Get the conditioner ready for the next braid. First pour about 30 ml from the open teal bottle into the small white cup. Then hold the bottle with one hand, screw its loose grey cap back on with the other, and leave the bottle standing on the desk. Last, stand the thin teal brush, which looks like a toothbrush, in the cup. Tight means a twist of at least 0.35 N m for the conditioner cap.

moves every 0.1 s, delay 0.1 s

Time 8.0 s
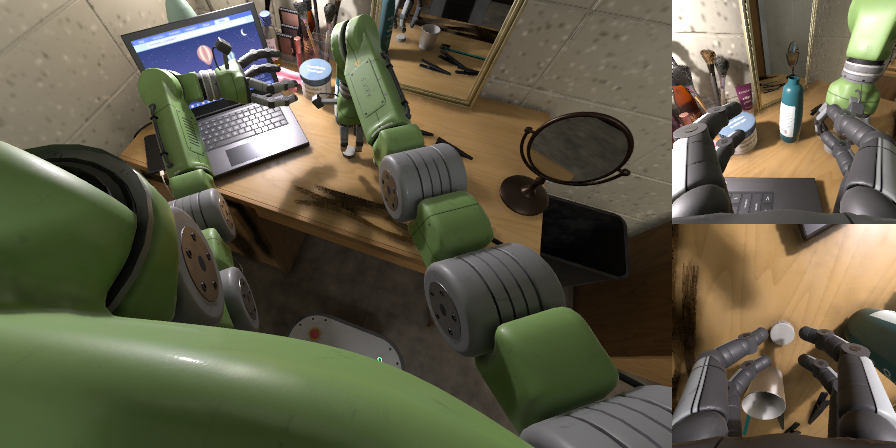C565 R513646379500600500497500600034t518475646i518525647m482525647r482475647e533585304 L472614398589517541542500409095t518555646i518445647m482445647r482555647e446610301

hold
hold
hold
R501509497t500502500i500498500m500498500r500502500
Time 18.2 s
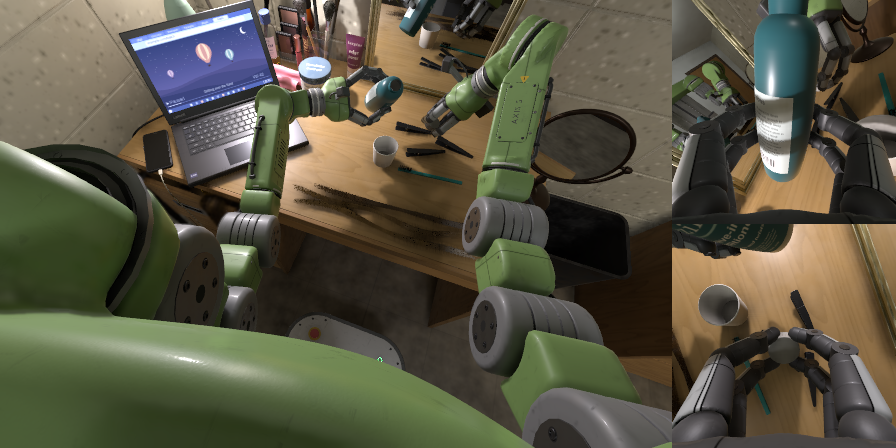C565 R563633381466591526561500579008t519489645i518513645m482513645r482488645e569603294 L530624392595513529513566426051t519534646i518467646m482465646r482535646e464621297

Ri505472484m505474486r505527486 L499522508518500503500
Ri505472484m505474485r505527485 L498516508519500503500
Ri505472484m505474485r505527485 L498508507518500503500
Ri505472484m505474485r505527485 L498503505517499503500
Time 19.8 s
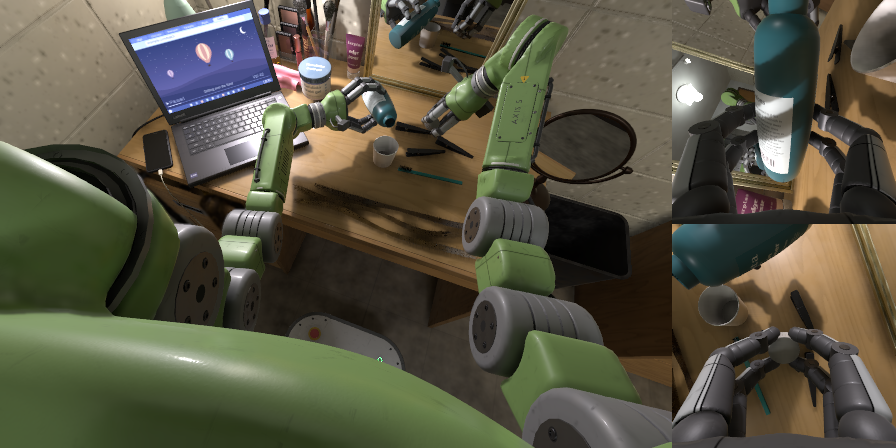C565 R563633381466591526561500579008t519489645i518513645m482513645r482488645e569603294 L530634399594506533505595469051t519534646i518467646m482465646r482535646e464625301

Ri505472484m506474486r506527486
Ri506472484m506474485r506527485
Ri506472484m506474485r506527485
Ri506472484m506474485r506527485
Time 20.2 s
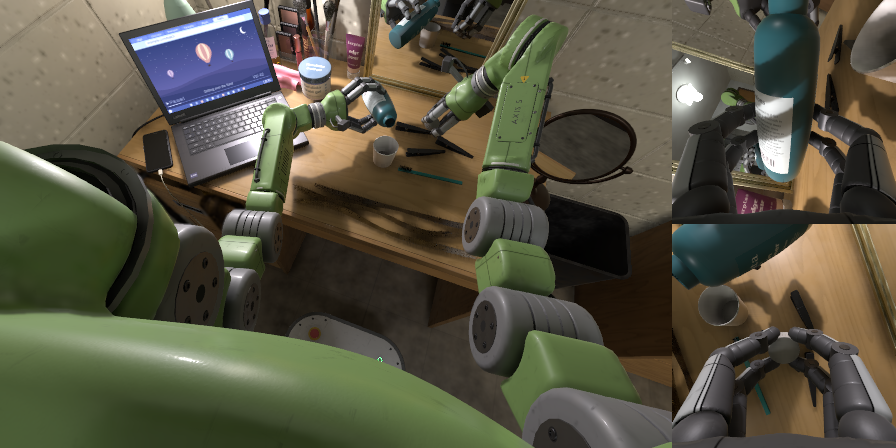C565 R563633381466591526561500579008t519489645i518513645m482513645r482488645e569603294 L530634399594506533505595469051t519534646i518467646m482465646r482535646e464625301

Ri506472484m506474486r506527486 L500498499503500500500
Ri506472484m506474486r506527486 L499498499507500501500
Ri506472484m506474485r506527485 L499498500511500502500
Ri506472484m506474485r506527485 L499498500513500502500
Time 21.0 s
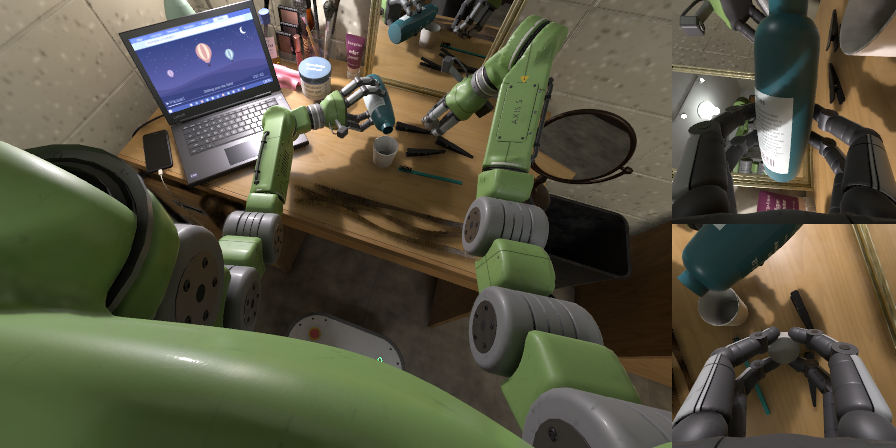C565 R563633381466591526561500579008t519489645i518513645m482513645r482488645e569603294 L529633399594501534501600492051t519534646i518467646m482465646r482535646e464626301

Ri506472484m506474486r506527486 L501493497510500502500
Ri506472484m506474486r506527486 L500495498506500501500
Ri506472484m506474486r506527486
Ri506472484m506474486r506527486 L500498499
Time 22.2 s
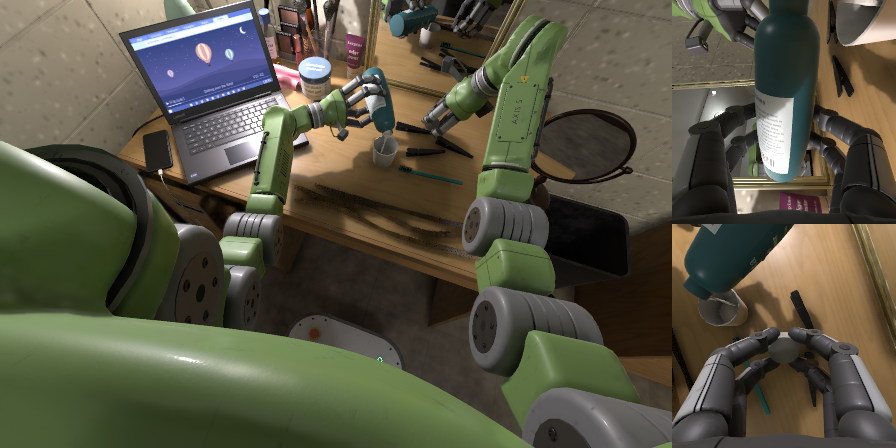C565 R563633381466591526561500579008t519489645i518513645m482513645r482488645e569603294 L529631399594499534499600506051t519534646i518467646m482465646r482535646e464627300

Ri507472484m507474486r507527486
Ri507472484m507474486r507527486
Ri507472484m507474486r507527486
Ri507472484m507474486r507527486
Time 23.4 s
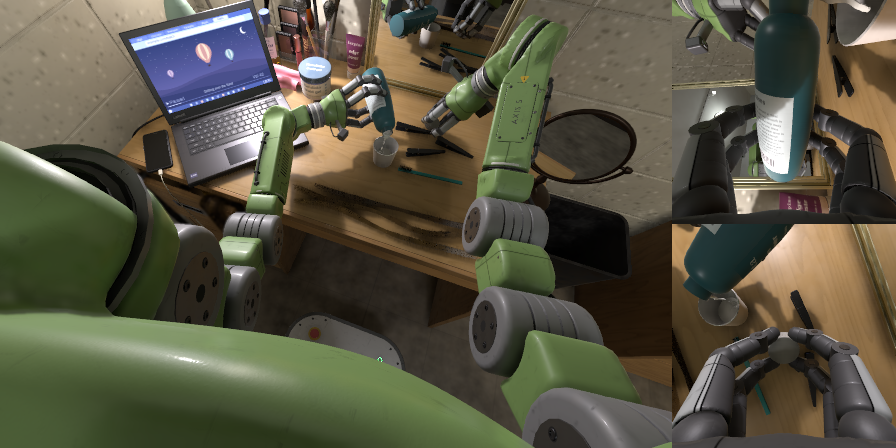C565 R563633381466591526561500579008t519489645i518513645m482512645r482488645e569603294 L529631399594499534499600506051t519534646i518467646m482465646r482535646e464627300

Ri507472484m507474485r507527485
Ri507472484m507474485r507527485
Ri507472484m507474485r507527485
Ri507472484m507474485r507527485
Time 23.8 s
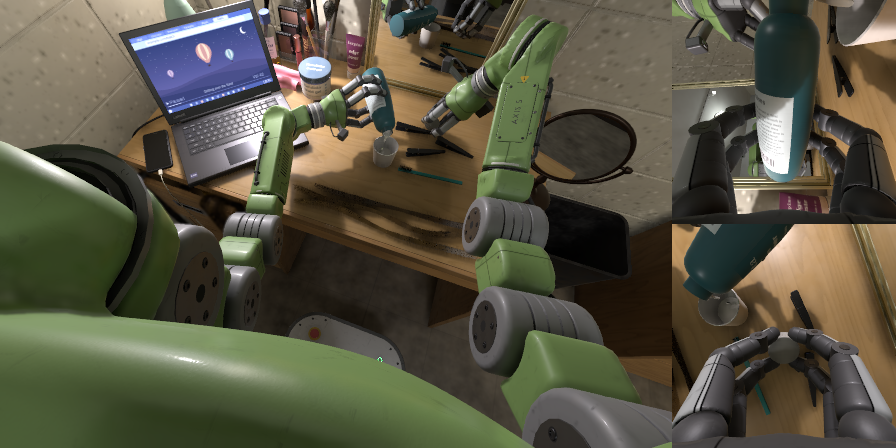C565 R563633381466591526561500579008t519489645i518513645m482512645r482488645e569603294 L529631399594499534499600506051t519534646i518467646m482465646r482535646e464627300

Ri507472484m507474485r507527485
Ri507472484m507474485r507527485
Ri507472484m507474485r507527485
Ri507472484m507474485r507527485
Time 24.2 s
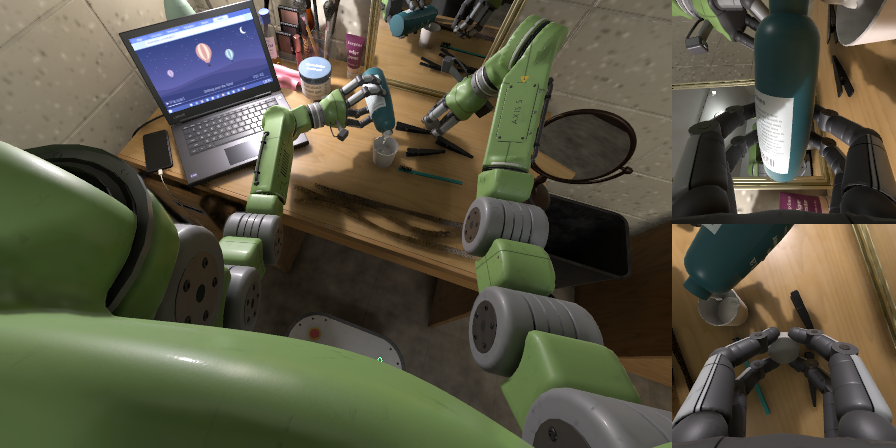C565 R563633381466591526561500579008t519489645i518513645m482512645r482488645e569603294 L529631399594499534499600506051t519534646i518467646m482465646r482535646e464627300

Ri507472484m507474485r507527485
Ri507472484m507474485r507527485
Ri507472484m507474485r507527485
Ri507472484m507474485r507527485
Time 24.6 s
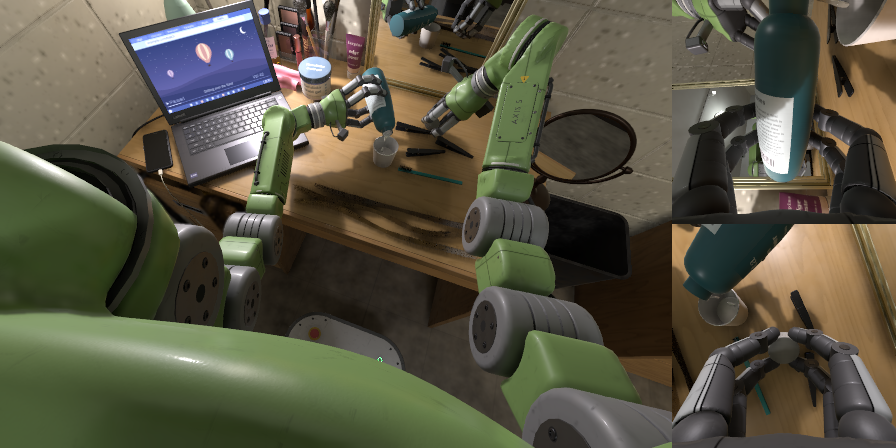C565 R563633381466591526561500579008t519489645i518513645m482512645r482488645e569603294 L529631399594499534499600506051t519534646i518467646m482465646r482535646e464627300

Ri507472484m507474485r507527485
Ri507472484m507474485r507527485
Ri507472484m507474485r508527485
Ri507472484m507474485r508527485
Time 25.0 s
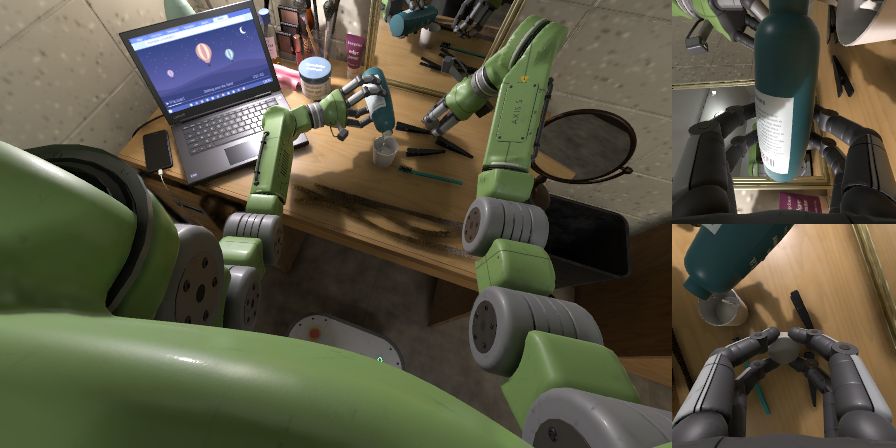C565 R563633381466591526561500579008t519489645i518513645m482512645r482488645e569603294 L529631399594499534499600506051t519534646i518467646m482465646r482535646e464627300

Ri507472484m507474485r508527485
Ri507472484m507474485r508527485
Ri507472484m508474485r508527485
Ri507472484m508474485r508527485
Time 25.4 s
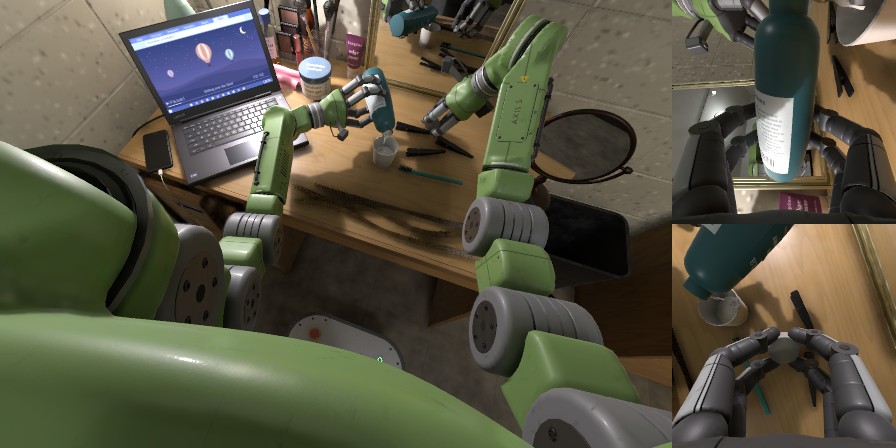C565 R563633381466591526561500579008t519489645i518513645m482512645r482488645e569603294 L529631399594499534499600506051t519534646i518467646m482465646r482535646e464627300

Ri507472484m508474485r508527485
Ri507472484m508474485r508527485
Ri507472484m508474485r508527485
Ri507472484m508474485r508527485
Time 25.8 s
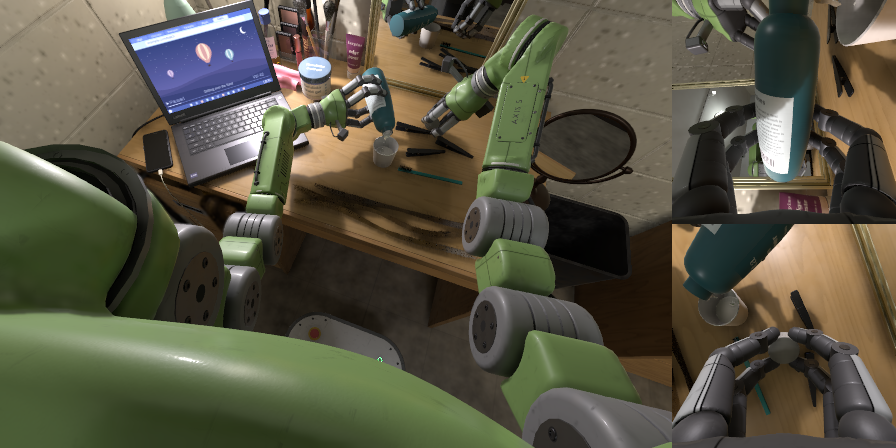C565 R563633381466591526561500579008t519489645i518513645m482512645r482488645e569603294 L529631399594499534499600506051t519534646i518467646m482465646r482535646e464627300

Ri508472484m508474485r508527485 L500502499494500499500
Ri508472484m508474485r508527485 L500506500487500498500
Ri508472484m508474485r508527485 L500506500484500497500
Ri508472484m508474485r508527485 L500502500484500497500
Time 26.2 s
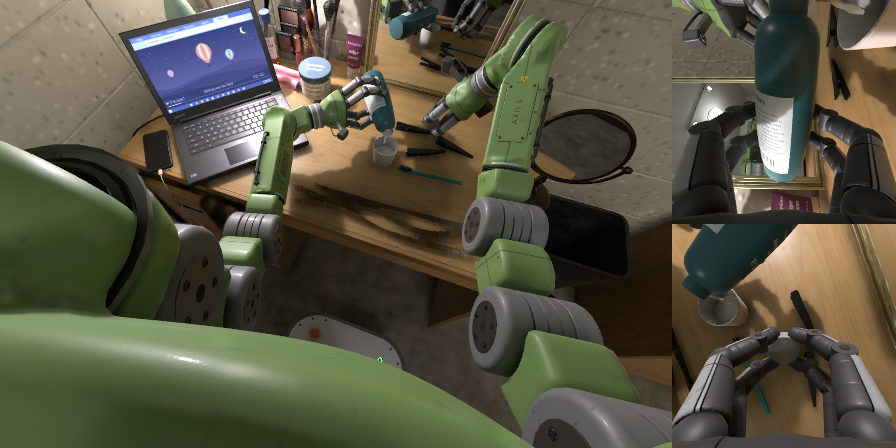C565 R563633381466591526561500579008t519489645i518513645m482512645r482488645e569603294 L529632399594501534500600497051t519534646i518467646m482465646r482535646e464626300

Ri508472484m508474485r508527485 L500500499486500498500
Ri508472484m508474485r508527485 L500499498490500499500
Ri508472484m508474485r508527485 L500499497492500499500
Ri508472484m508474485r508527485 L500499497493500498500
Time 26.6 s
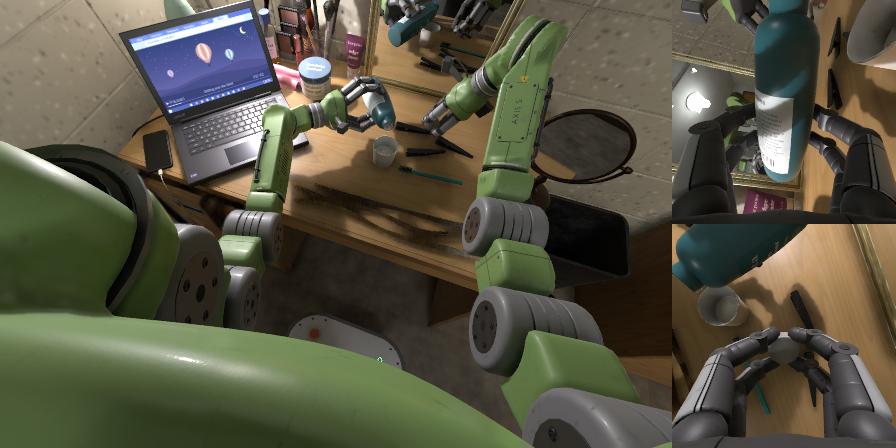C565 R563633381466591526561500579008t519489645i518513645m482512645r482488645e569603294 L529633399594504534504597477051t519534646i518467646m482465646r482535646e464625301

Ri508472484m508474485r508527485 L500499498495500499500
Rt496518491i508472484m508474485r508527485
Ri508472484m508474485r508527485
Ri508472484m508474485r508527485
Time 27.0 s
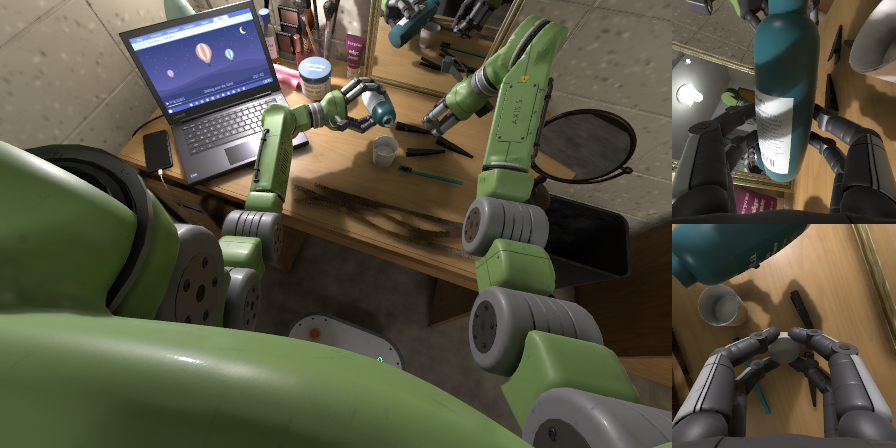C565 R563633381466591526561500579008t519489645i518513645m482513645r482488645e569603294 L529634399594506533505595469051t519534646i518467646m482465646r482535646e464625301

Rt497518491i508472484m508473485r508527486
Ri508472484m508473485r508527486
Ri508472484m508473485r508527486
Ri508472484m508473485r508527486
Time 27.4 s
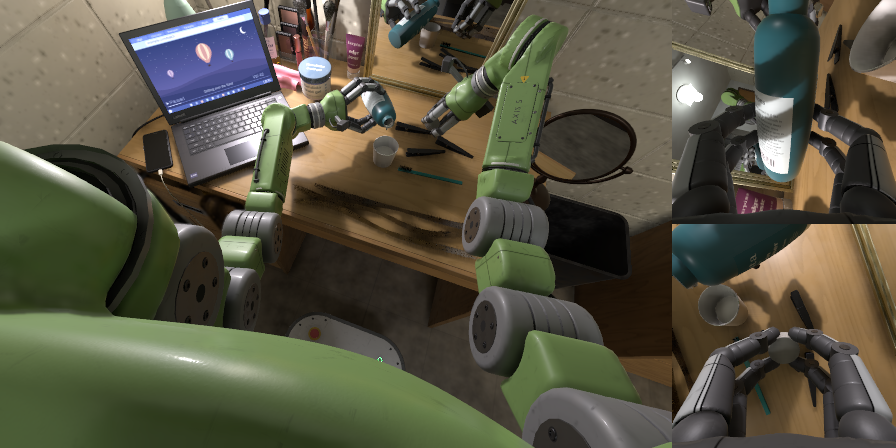C565 R563633381466591526561500579009t519488645i518513645m482513645r482488645e569603294 L529634399594506533505595469051t519534646i518467646m482465646r482535646e464625301

Ri508472484m508473485r508527485
Ri508472484m508473485r508527485
Ri508472484m508473485r508527486
Ri508472484m508473485r508527486
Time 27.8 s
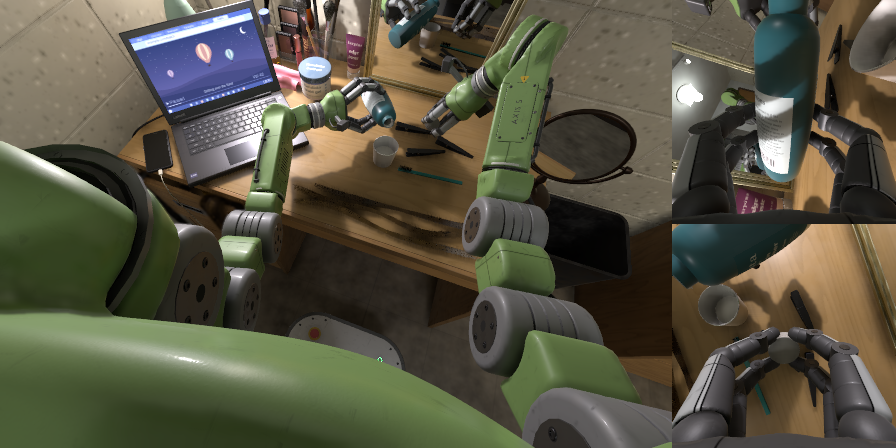C565 R563633381466591526561500579009t519488645i518513645m482513645r482488645e569603294 L529634399594506533505595469051t519534646i518467646m482465646r482535646e464625301

R500496498501495498500i508472484m508473485r508527486 L501498498499500499500
R498491498504485494500i508472484m508473485r508527486 L501497497495500499500
R497485499506476490500i508472484m508473485r508527486 L501496495490500498500
R496480498506471488500i508472484m508473485r508527486 L501494493486500498500
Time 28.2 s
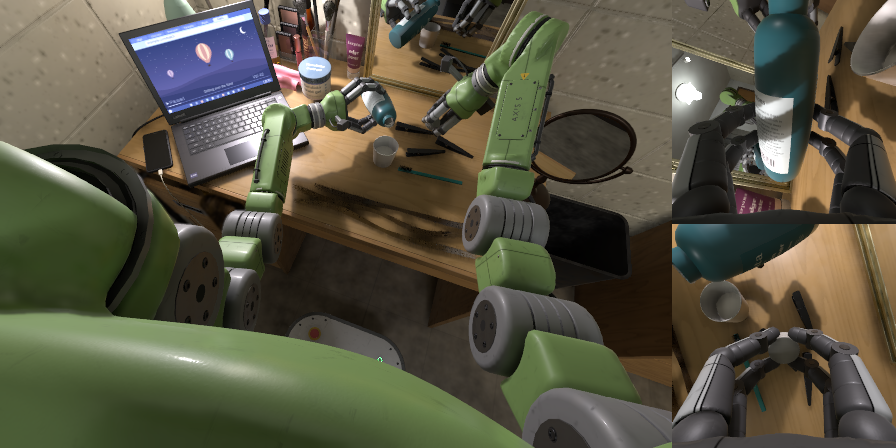C565 R563631381467591525553496585009t519488645i518513645m482513645r482488645e568602295 L529633398594506533506594466051t519534646i518467646m482465646r482535646e464625300

R495475499505467486500i508472484m508473485r508527485 L500494492483500497500
R494472498504464485500i508472484m508473485r508527485 L499494491482500497500
R493469498504462485500i508472484m508473485r508527485 L497495490482500497500
R492468498503460486500i508472484m508473485r508527485e494481507 L494494489482500496500e498493496
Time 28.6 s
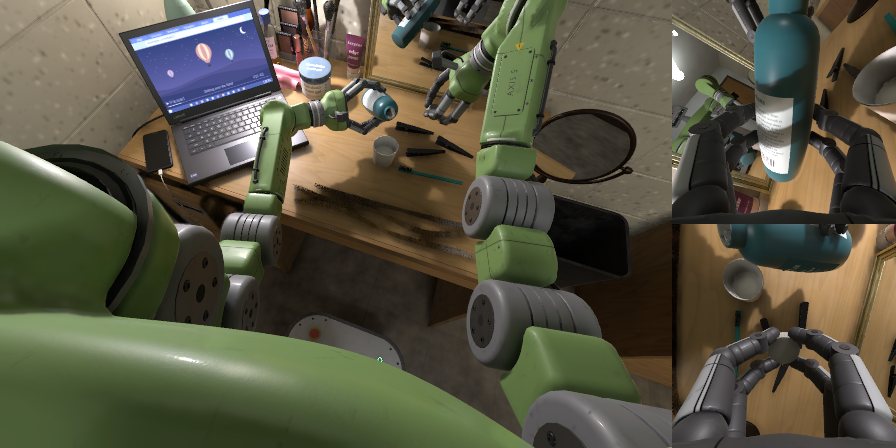C565 R561622381476595518507483598009t519488645i518513645m482513645r482488645e565592299 L529632395594510531509583445051t519534646i518467646m482465646r482535646e464624298

R492467498502457486500i508472484m508473485r508527485 L490496487481500496500
R490468498500455486500i508472484m508473485r508527485 L487498485481501497500
R486470496499453487500i508472484m508473485r508527485 L484498484482501497500
R482472495499451489500i508472484m508473485r508527485 L482498483482500497500
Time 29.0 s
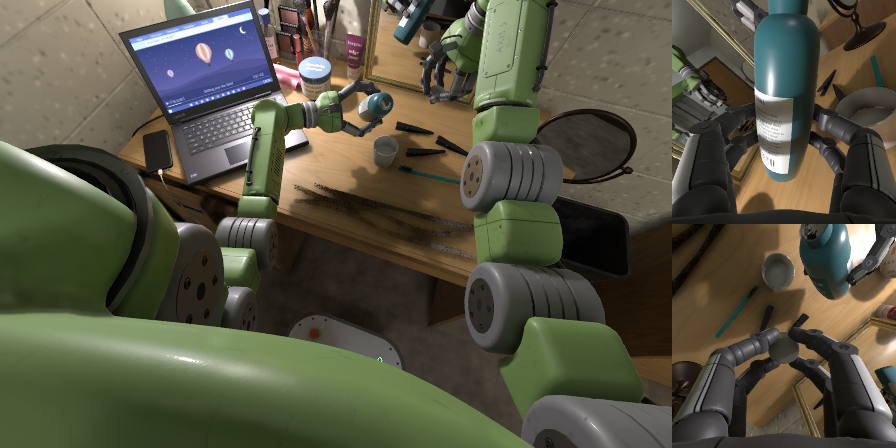C565 R558609380487599510445485582009t519488645i518513645m482513645r482488645e560578304 L526631390595513528513564424051t519534646i518467646m482465646r482535646e463622295

R478476493499451491500i508472484m508473485r508527485 L481498483481500497500
R475481492499450493500i508472484m508473485r508527485 L481498483481500496500
R472486491499450495500i508472484m508473485r508527485 L481499483482500496500
R470491491499449496500i508472484m508473485r508527485e482484497 L482499483482501497500e497500497
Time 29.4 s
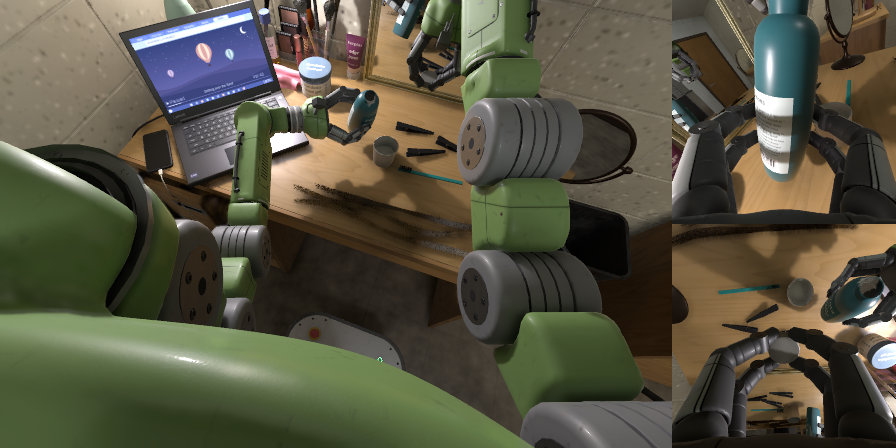C565 R549599378497600502403496525009t519488645i518513645m482513645r482488645e553562304 L518630383596516524516539410051t519534646i518467646m482465646r482535646e460621291

R470496490499449498500i508472484m508473485r508527485 L482499483482501497500
R470500490499450499500i508472484m508473485r508527485 L482499483482500497500
R470501490500450500500i508472484m508473485r508527485e484506497 L484502485484500497500
R469503490500450500500i508472484m508473485r508527485e484513498 L488508488488501498500
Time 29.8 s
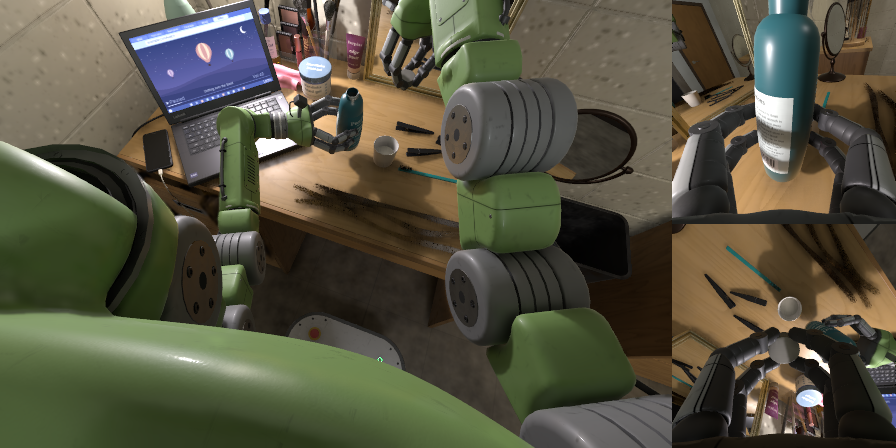C565 R536596375500600500412500452009t519488645i518513645m482513645r482488645e545556301 L510631376597517519517513402051t519534646i518467646m482465646r482535646e458621287

R469505490500451500500i508472484m508473485r508527485e484510497 L493514492492501499500
R470503490500452500500i508472484m508473485r508527485e485504496 L497516497e499496502
R470504490500453500500i508472484m508473485r508527485e485505496 L500513498e500496502
R469503490500455501500i508472484m508473485r508527485e485504496 L501506498500500500500e500498502
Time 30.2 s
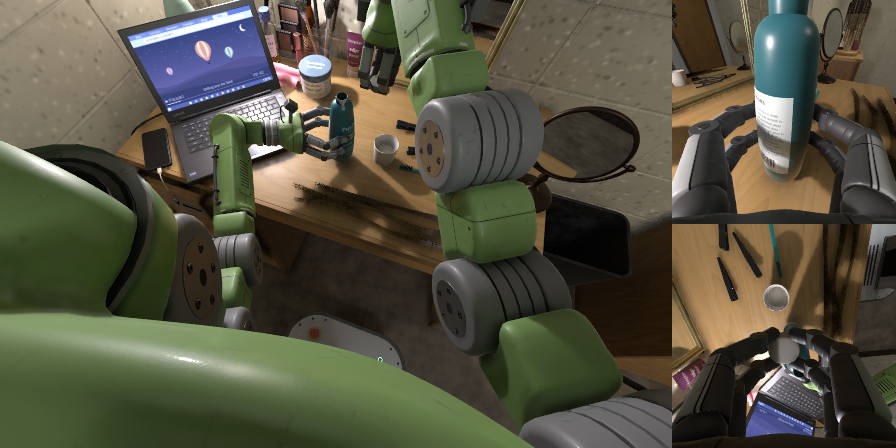C565 R519598371500600500465500406009t519488645i518513645m482513645r482488645e534559299 L502635373597518516516500401051t519534646i518467646m482465646r482535646e453621287

R471505490500457501500i508472484m508473485r508527485e485505497 Le500501501
R473502491500459500500i508472484m508473485r508527485e486504499
R475502491500461500500i508472484m508473485r508527485
R478502492500463501500i508472484m508473485r508527485
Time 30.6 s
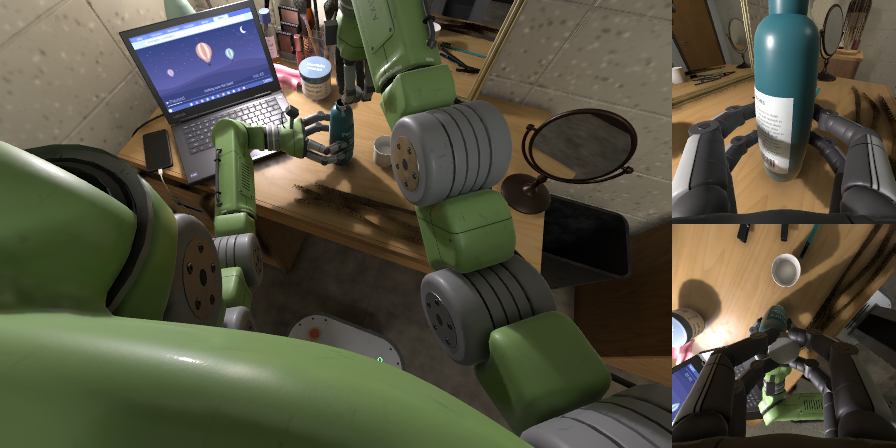C565 R512600368500600500522500402009t519488645i518513645m482513645r482488645e532561298 L506638373597518517517499401051t519534646i518467646m482465646r482535646e458621286

R483501494500466501500i508472484m508473485r508527485e492500497
R488501495501469500500i508472484m508473485r508527485e493503499
R492501496501476500500i508472484m508473485r508527485e495505501 Le500497502
R497499497500488500500i508472484m508473485r508527485e497504502
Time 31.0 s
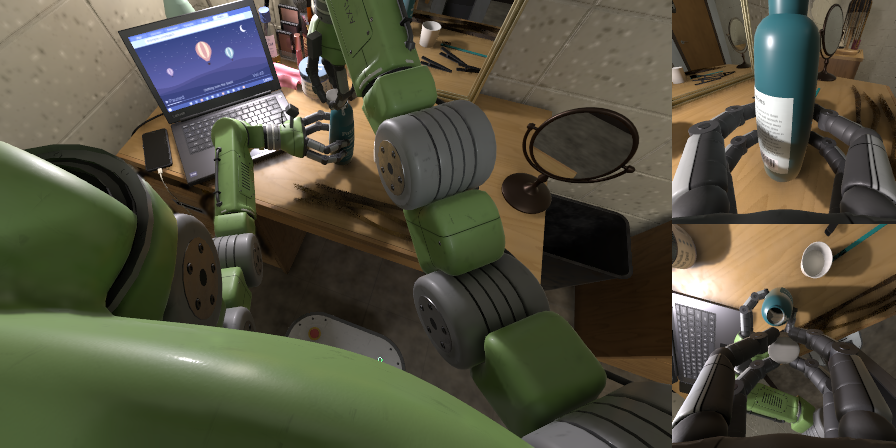C565 R499601366500600500572500430009t519488645i518513645m482513645r482488645e524561296 L503638373597518516516500401051t519534646i518467646m482465646r482535646e454622287

Ri508472484m508473485r508527485
Ri508472484m508473485r508527485
Ri508472484m508473485r508527485
Ri508472484m508473485r508527485
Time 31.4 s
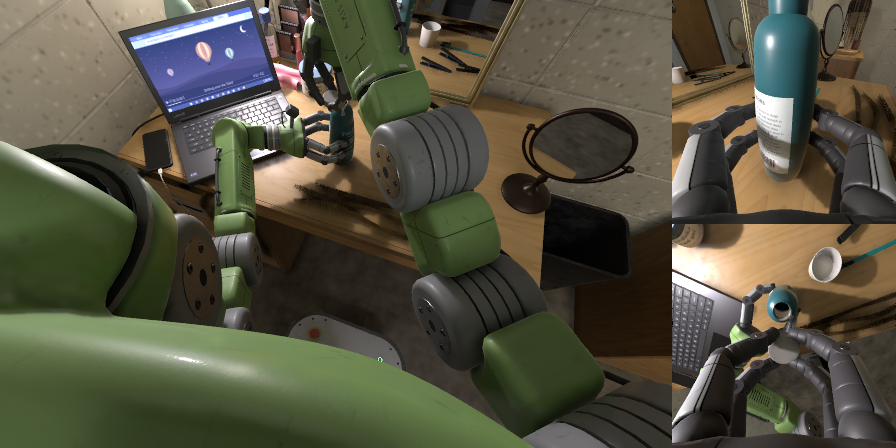C565 R498601366500600500579500438009t519488645i518513645m482513645r482488645e524562297 L503638373597518516516499401051t519534646i518467646m482465646r482535646e454621287

Ri508472484m508473485r508527485
Ri508472484m508473485r508527485
Ri508472484m508473485r508527485
Ri508472484m508473485r508527485
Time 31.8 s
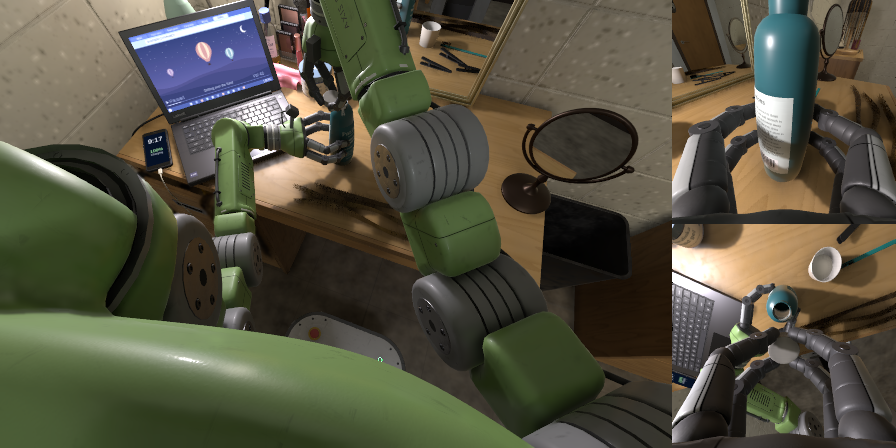C565 R498601366500600500578500438009t519488645i518513645m482513645r482488645e524562297 L503638373597518516516500401051t519534646i518467646m482465646r482535646e454621287

Ri508472484m508473485r508527485
Ri508472484m508473485r508527485
R503500502i508472484m508473485r508527485
R509501511i508472484m508473485r508527485
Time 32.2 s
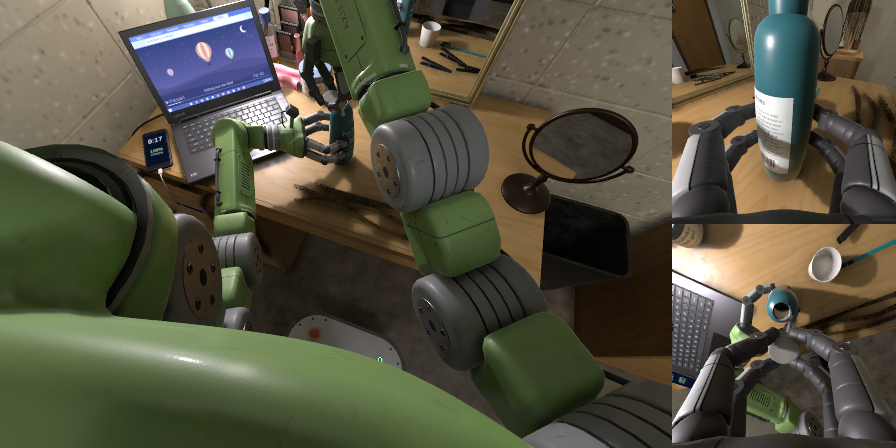C565 R498601366500600500578500438009t519488645i518513645m482513645r482488645e524562297 L503638373597518516516500401051t519534646i518467646m482465646r482535646e454621287

R513504517i508472484m508473485r508527485
R513508517t497519490i508472484m508473485r508527485
R510512512i508472484m508473485r508527485
R505513505i508472484m508473485r508527485 L500498499
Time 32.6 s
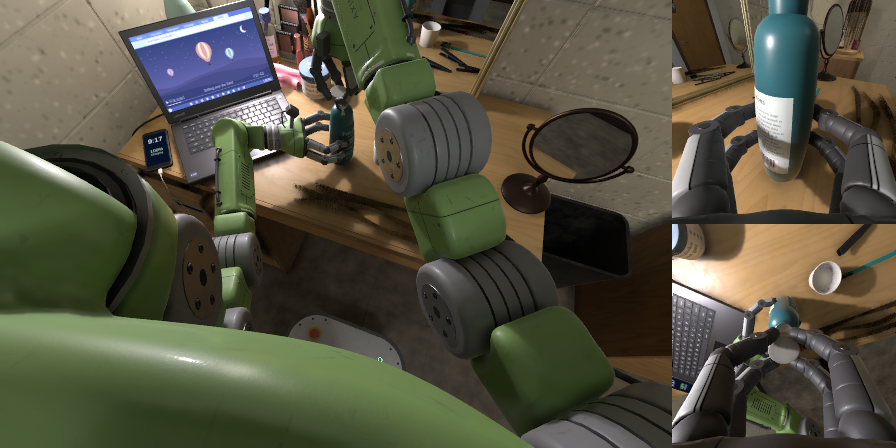C565 R502604372500600499578499438009t519488645i518513645m482513645r482488645e525562301 L503638373597518516516499401051t519534646i518467646m482465646r482535646e454621287

R502511500i508472485m508473485r508527486
Ri508472485m508473485r508527486
R501501498i508472485m508473485r508527486
R501500498i508472484m508473485r508527485
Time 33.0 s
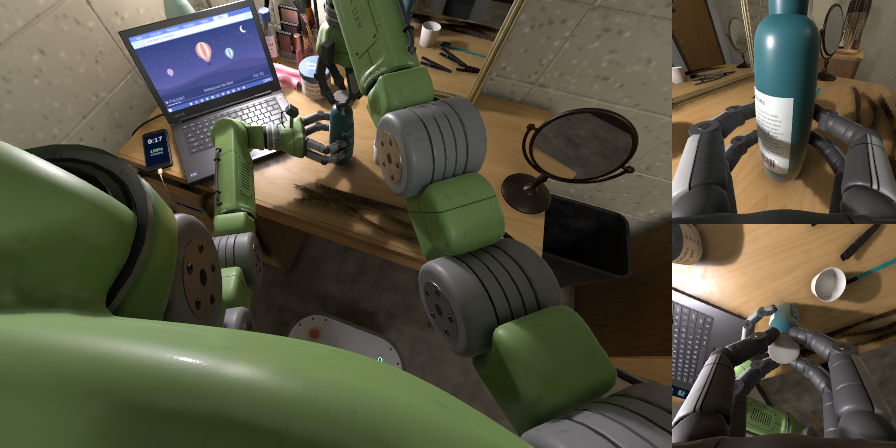C565 R503608374500600500578500438008t519488645i518513645m482513645r482488645e526565302 L502638373597518516516499401051t519534646i518467646m482465646r482535646e453621287

Ri508472484m508474485r508527485
Ri508472484m508474485r508527485
Ri508472484m508474485r508527485
R501501498i508473485m508474486r508527486
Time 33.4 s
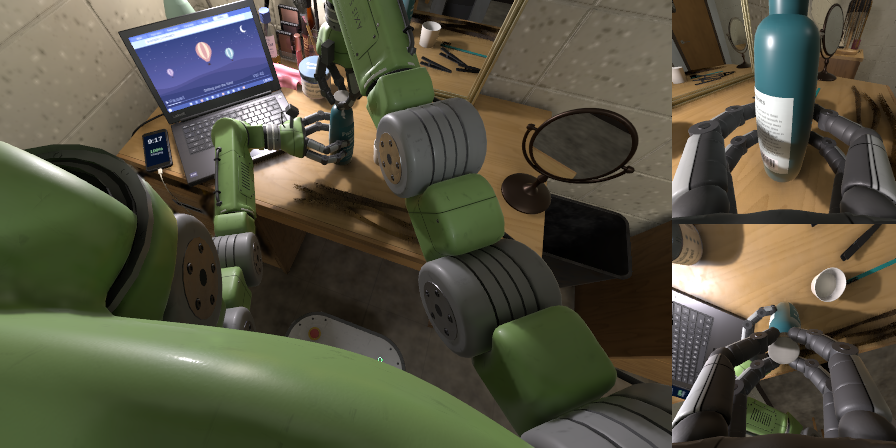C565 R503608374500600500578500438008t519488645i518512645m482512644r482488645e526565302 L502638373597518516516500401051t519534646i518467646m482465646r482535646e453621287

R501502498501501500500i508473485m508474486r508527486
R501501498500508500500i508473485m508474486r508527486
R501501498500518500500i508473485m508474486r508527486
R501501498500532500500i508473485m508474486r508527486
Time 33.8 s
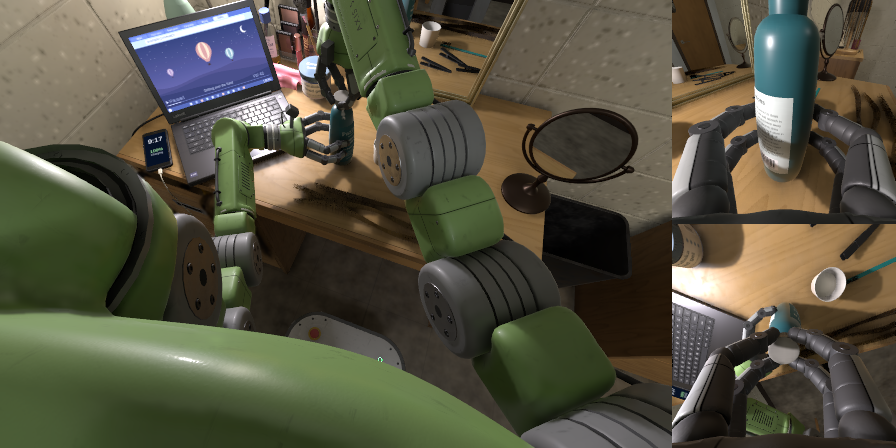C565 R503608374500600500576500435008t519488645i518512645m482512644r482488645e526566302 L502638373597518516516500401051t519534646i518467646m482465646r482535646e453621287

R501501498500544500500i508473485m508474486r508527486
R501500497500550500500i508473485m508474486r508527486
R501500498500551500500i508473485m508474485r508527485
R501501498500551500500i508473485m508474485r508527485
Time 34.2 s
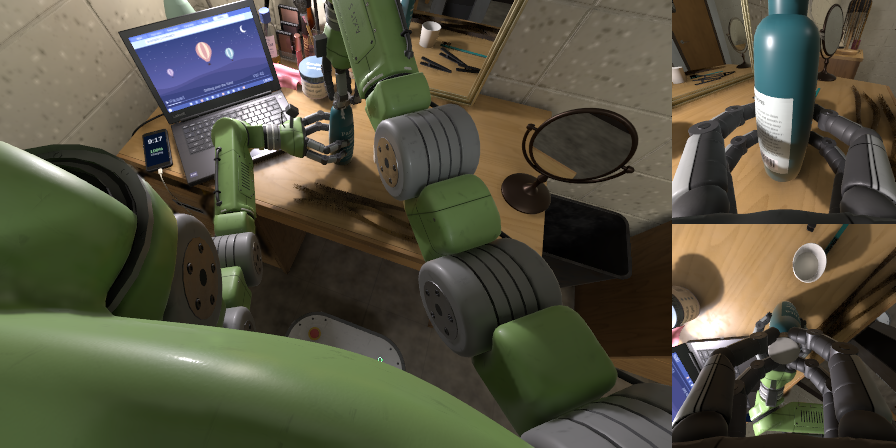C565 R503608374500600500528500404008t519488645i518512645m482512644r482488645e525568303 L502638373597518516516499401051t519534646i518467646m482465646r482535646e453621287

R501501498500550500500i508473485m508474485r508527485
R501500497501551500500i508473485m508474486r508526486
R501500498501551500500i508473485m508474486r508526486
R500500498500551500500i508473485m508474486r508526486
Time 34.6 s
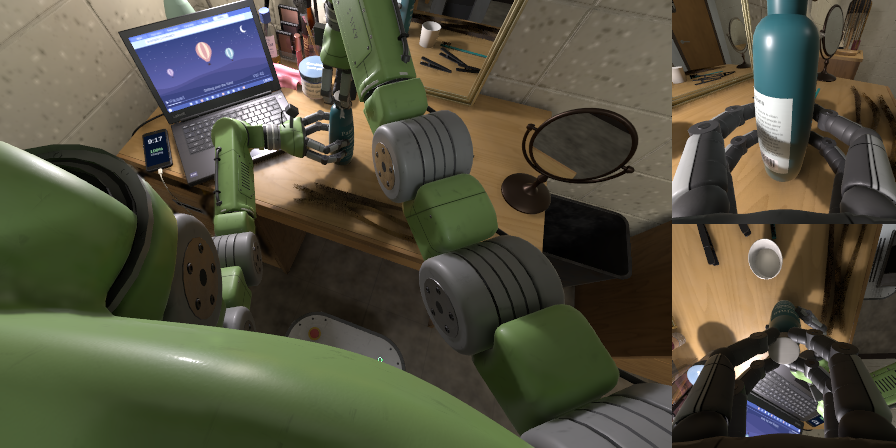C565 R503608374500600500456500410008t519488645i518512645m482513644r482488645e525572304 L502638373597517516516499401050t519533646i518467646m482465646r482535646e453621287

R501500498500550500500i508473485m508474486r508526486
R501500498500550500500i508473485m508474486r508526486
R501499498500550500500i508473485m508474486r508526486
R501499497500550500500i508473485m508474486r508526486
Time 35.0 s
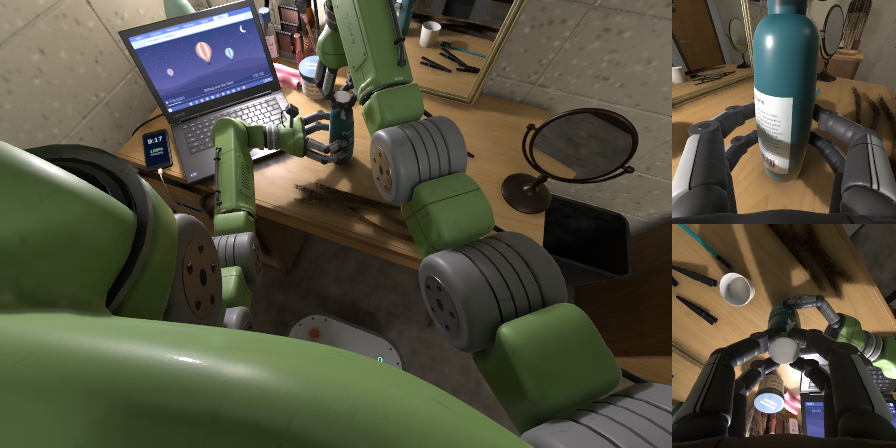C565 R503609374500600500411500455008t519488645i518512645m482512644r482488645e525574305 L502638373597518516516499401050t519533646i518467646m482465646r482535646e453621287

R501500497501550500500i508473485m508474486r508526486
R501500497501550500500i508473485m508474486r508527486
R501500498500550501500i508473485m508474486r508527486
R501501498500550501500i508473485m508474486r508527486
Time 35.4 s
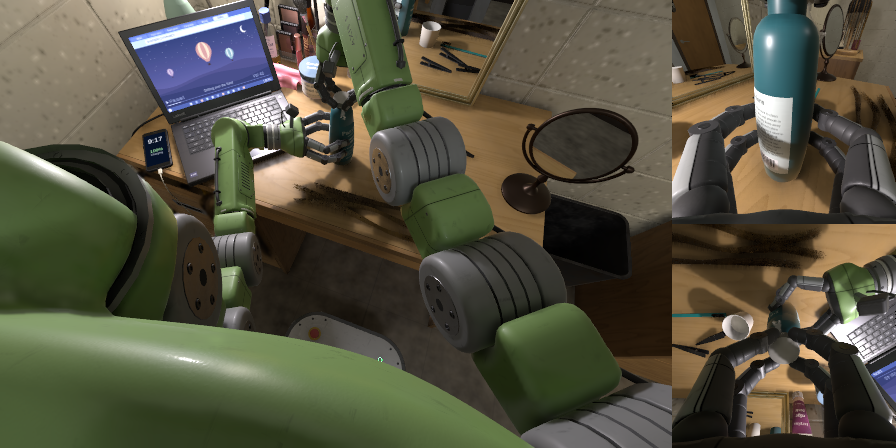C565 R503609374501600500407500536008t519488645i518512645m482512644r482488645e525574305 L502638373597518516516499401050t519533646i518467646m482465646r482535646e453621287

R502500498500550500500i508473485m508474486r508527485
R502500497500550500500i508473485m508474486r508527485
R501499498501550500500i508473485m508474485r508526485
R501500498501549500500i508473485m508474486r508526486
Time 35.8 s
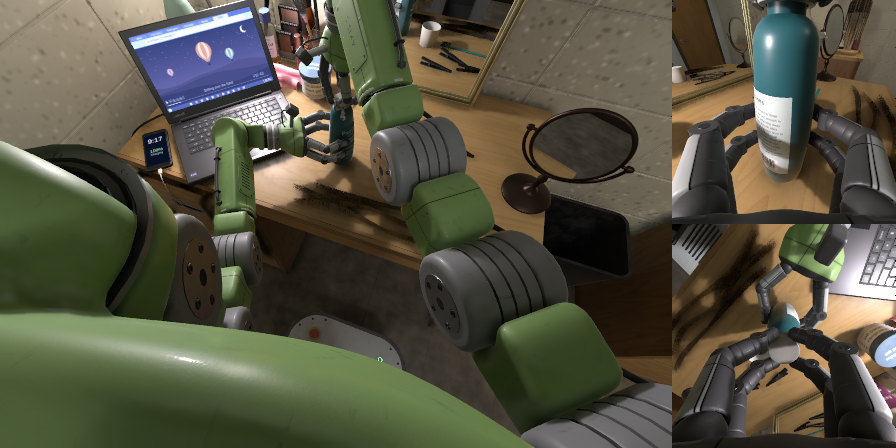C565 R503610374500600499455501589008t519488645i518512645m482513644r482488645e525574305 L503638373597518516516499401050t519533646i518467646m482465646r482535646e453621287

R501501498501550500500i508473485m508474486r508526486
R502501498501550500500i508473485m508474486r508526486
R502501498500545500500i508473485m508474486r508526486
R502500498500528500500i508473485m508474486r508526486
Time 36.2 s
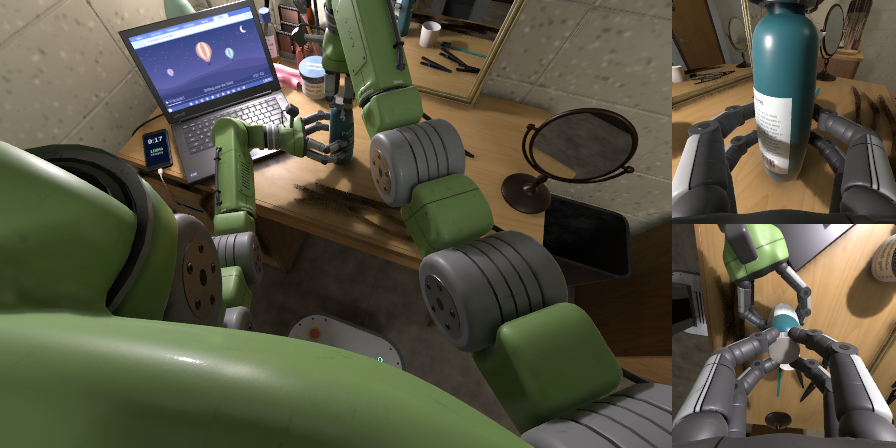C565 R503610374500600500526500597008t519488645i518512645m482513644r482488645e525575305 L503638373597518516516499401050t519533646i518467646m482465646r482535646e453621287

Ri508473485m508474486r508526486
Ri508473485m508474486r508526486
Ri508473485m508474486r508526486
Rt498516492i506476488m506477488r506523488
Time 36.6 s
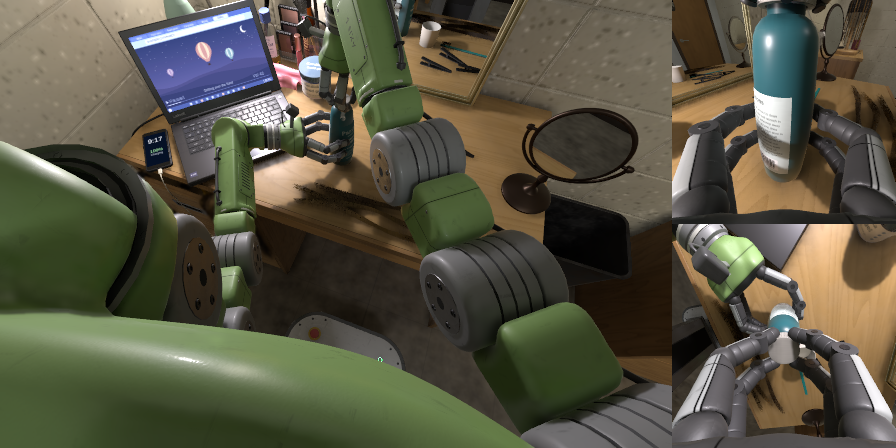C565 R503610374500600500549500587008t519488645i518512645m482513644r482488645e525575305 L503638373597518516516499401050t519533646i518467646m482465646r482535646e453621287

Rt499507497i503490496m503490496r503510496
Rt500499500i500500501m500500501r500500501
Ri500501500m500501500r500499500
R501501497500500500500t499499500i500502500m500502500r500499500
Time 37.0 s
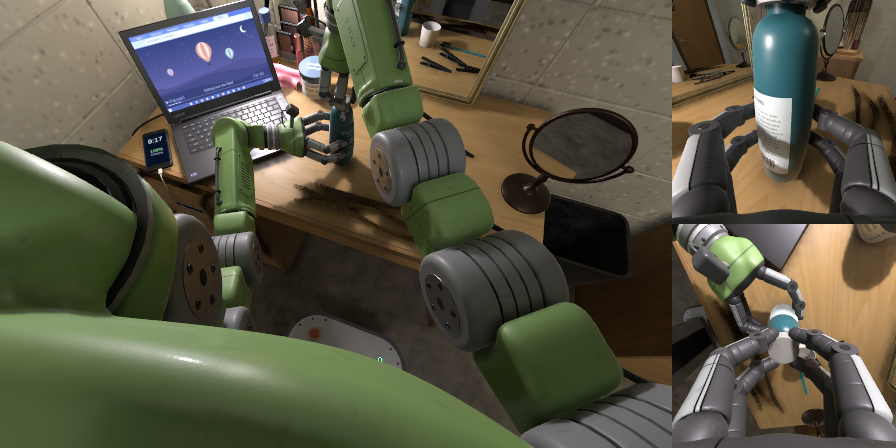C565 R503610374500600500549500587011t519487646i518513645m482513645r482486645e525575305 L503638373597518516516499401050t519533646i518467646m482465646r482535646e453621287

Rt499499499i500502499m500503499r500499499
Rt499496500i500505500m500505500r500497500
Rt499490501i500510501m500511502r500491501
Rt499489501i500512501m500510502r500489501
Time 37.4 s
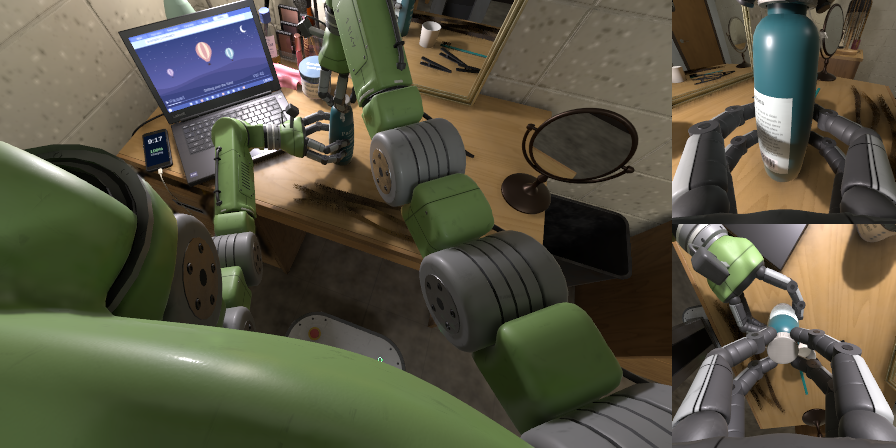C565 R503610374500600500549500587015t519485645i518515645m482516644r482484645e525575305 L503638373597518516516499401050t519533646i518467646m482465646r482535646e453621287

Rt499490500i500507501m500506501r500489501
Rt500496501i500502501r500495501
Rt500501501r500500501
R501499498500498500500
